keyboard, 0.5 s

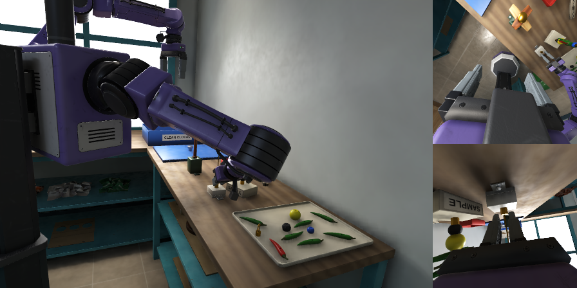R 31 365 938, -32 60 73, -92 0 -40, 20. L -182 -18 1119, 0 100 0, 81 0 -58, 94. Base. Camera 426, 1 23 97, 100 -6 0

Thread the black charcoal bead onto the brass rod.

R> d24 r18 s40 k4 q3 l2
